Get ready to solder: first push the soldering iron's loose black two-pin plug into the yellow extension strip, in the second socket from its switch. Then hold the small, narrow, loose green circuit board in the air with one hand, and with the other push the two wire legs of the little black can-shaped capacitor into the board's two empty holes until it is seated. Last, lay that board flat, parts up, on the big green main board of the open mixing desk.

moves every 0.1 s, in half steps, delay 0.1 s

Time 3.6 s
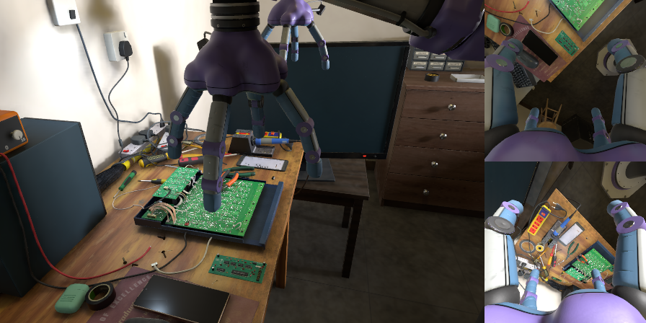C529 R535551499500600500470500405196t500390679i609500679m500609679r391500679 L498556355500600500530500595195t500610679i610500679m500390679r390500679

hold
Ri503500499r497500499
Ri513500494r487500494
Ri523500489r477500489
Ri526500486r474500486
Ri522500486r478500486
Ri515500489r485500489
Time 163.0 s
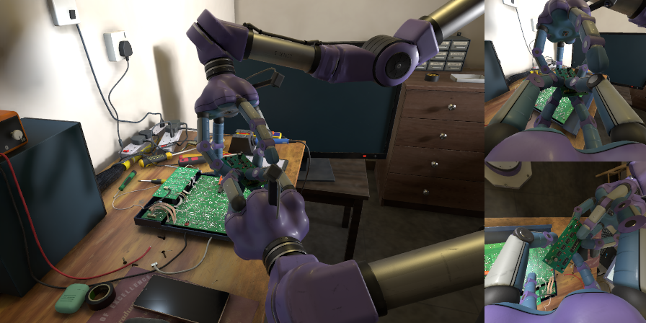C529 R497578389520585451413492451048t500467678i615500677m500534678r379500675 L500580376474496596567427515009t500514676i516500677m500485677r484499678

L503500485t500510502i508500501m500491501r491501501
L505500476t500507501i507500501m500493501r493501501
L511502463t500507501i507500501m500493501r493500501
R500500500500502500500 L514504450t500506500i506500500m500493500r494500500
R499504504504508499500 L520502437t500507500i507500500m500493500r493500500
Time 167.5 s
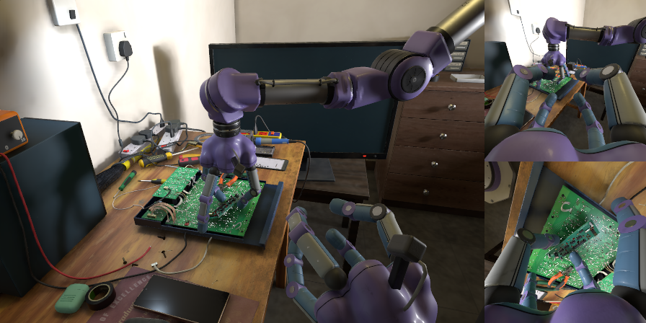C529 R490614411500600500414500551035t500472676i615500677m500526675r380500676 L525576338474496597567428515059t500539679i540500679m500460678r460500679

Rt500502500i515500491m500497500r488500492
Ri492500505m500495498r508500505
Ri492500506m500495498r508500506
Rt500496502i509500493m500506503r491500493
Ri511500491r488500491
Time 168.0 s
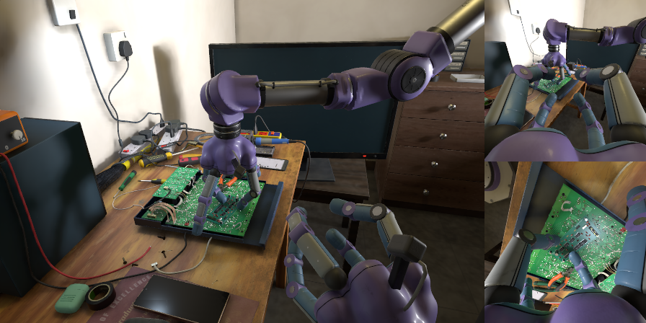C529 R490615411500600500414500551032t500473677i633500667m500524675r367500667 L525576338474496597567428515059t500539679i540500679m500460678r460500679

Ri510500492r490500492
hold
R500498500t500495500m500506500
R500482500498500502500t500484500m500520500
R502462500499500504500t500483500m500519500
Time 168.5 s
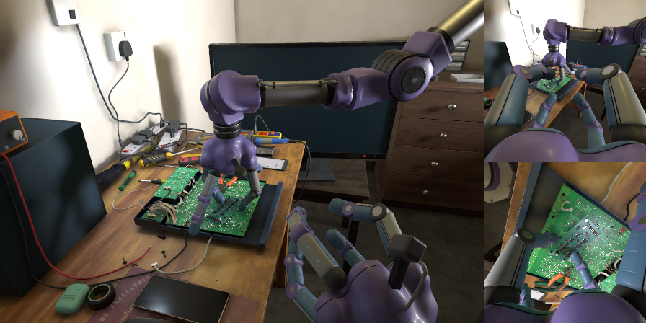C529 R490615411500600500414500551045t500467679i646500658m500532679r354500657 L525576338474496597567428515059t500539679i540500679m500460678r460500679

R505442503498500509500
R509428504496500511500t500497500m500503500
R520428510497500515500t500489500m500511500
R530430516495500517500t500489500
R539436523494500520500
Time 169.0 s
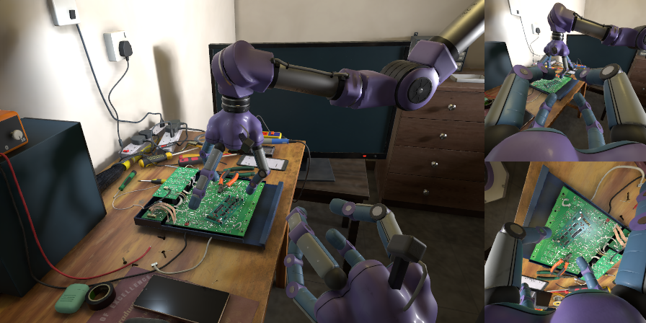C529 R492600412490599498414493551082t500449679i646500658m500551679r354500657 L525576338474496597567428515059t500539679i540500679m500460678r460500679

R542436526494500522500
R542446524496500519500
R532460518497500515500
R518478511498500509500
hold
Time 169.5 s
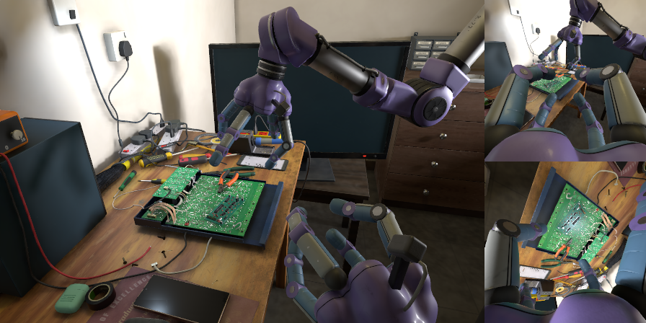C529 R502584417471595493417479552100t500440679i646500658m500560679r354500657 L525576338474496597568428515059t500539679i540500679m500460678r460500679

hold
hold
hold
hold
hold
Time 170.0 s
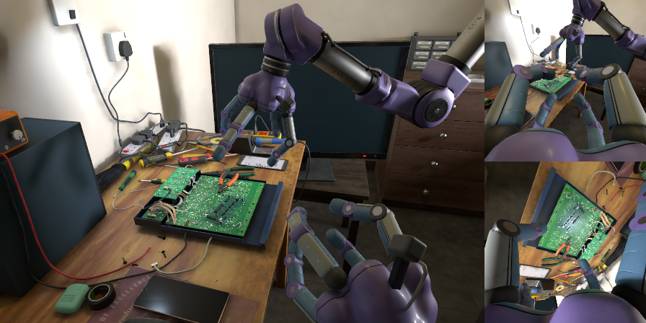C529 R502583418470595492417478552100t500440679i646500658m500560679r354500657 L526576338474496597567428515059t500539679i540500679m500460678r460500679

hold
hold
hold
hold
hold
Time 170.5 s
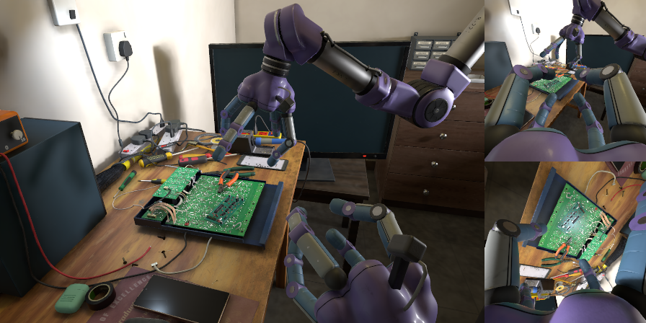C529 R502583418470595492417478552100t500440679i646500658m500560679r354500657 L525576338474496597567428515059t500539679i540500679m500460678r460500679

done
